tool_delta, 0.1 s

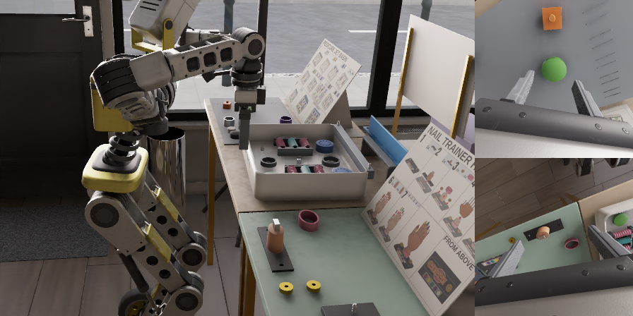R 31 475 1172, 0 100 0, 0 0 100, 110. L 72 670 2057, 0 100 0, 49 0 87, 66. Base. Camera 740, 2 42 91, 100 -4 0

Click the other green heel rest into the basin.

L501500533 B500500500
